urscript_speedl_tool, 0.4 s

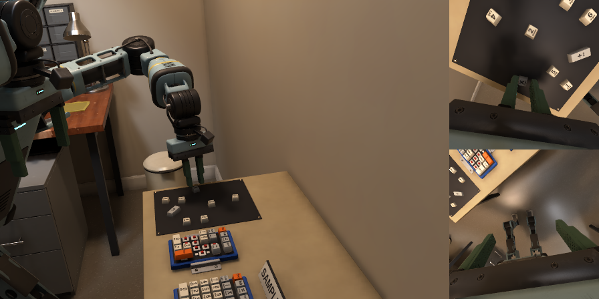R -323 264 634, 0 100 0, -21 0 -98, 110. L -112 511 977, 5 99 -10, -90 0 -44, 22. Base. Camera 546, -3 40 92, 100 6 0

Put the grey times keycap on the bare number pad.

speedl(in_tool([0.000, 0.000, 0.000, 0.00, 0.00, 0.00]), a=5) # right
rq_move(0) # right
speedl(in_tool([-0.005, -0.001, 0.012, 0.00, 0.00, 0.00]), a=5) # left
rq_move(204) # left
set_base([0.000, 0.000, 0.000])
